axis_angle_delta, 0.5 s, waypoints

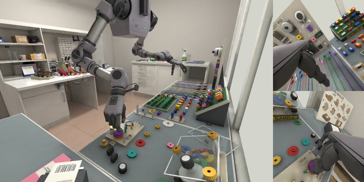R 269 -481 77, 8 4 -100, 36 -93 -1, 28, tips 16 17 108, 24 77 110, 5 44 74, -11 40 66, -27 37 59. L 289 320 189, 24 0 -97, -97 0 -24, 96, tips 15 12 123, 26 -105 124, 5 -106 125, -16 -106 122, -40 -102 103. Base. Camera 576 -824 391, -52 80 -31, 84 54 -1

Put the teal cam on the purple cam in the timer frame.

right position: 7.1 -3.1 -2.9; rotation: -0.14 0.04 0.99 3.2; thumb: -0.1 0.0 0.0; index: 0.0 0.0 0.1; middle: 0.0 0.0 0.0; ring: 0.0 0.0 -0.1; little: 0.0 0.1 0.0
left position: 0.0 0.0 0.0
base: 0.0 0.0 0.0
